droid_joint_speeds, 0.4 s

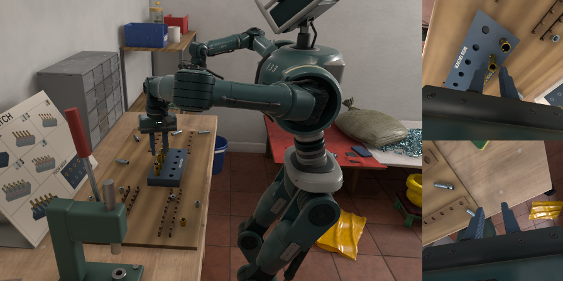R joints 121 75 -122 120 -84 85 57, 373 -339 132, 0 0 -100, -26 -97 0, 32. L joints 104 30 -110 100 -79 75 -4, 456 106 104, 0 -1 -100, 94 33 0, 25. Torso joints 428. Base. Camera 252 1066 598, 4 -90 -42, -100 -5 3

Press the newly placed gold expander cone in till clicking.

[0.00, 0.00, 0.00, 0.00, 0.00, 0.00, 0.00, 0.71, 0.00, 0.00, 0.00, 0.00, 0.00, 0.00, -0.01, 1.00, 0.000, 0.000, 0.000, 0.000]
